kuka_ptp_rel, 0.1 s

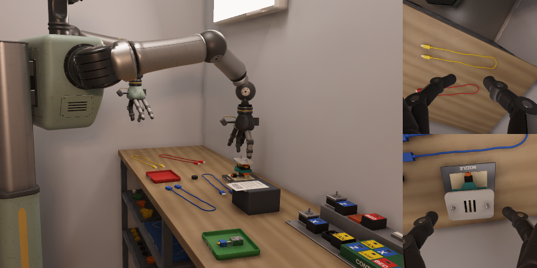R joints 105 18 -127 61 -68 27 68, 672 -222 122, 0 0 -100, 42 91 0, 95, tips 0 -57 145, 23 102 129, 0 56 147, -23 99 133. L joints 128 49 -127 110 -75 20 55, 502 306 210, 0 -1 -100, 0 100 -1, 39, tips 0 29 145, 23 -102 129, 0 -28 146, -23 -103 129. Torso joints 770. Base. Camera -393 -1235 431, 63 76 -16, 77 -64 2

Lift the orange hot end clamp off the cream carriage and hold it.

R: PTP_REL {A1 -1.27, A2 -0.01, A3 0.02, A4 -0.44, A5 0.82, A6 -0.72, A7 0.01}
R: GRIP(95.8)
L: GRIP(39.9)
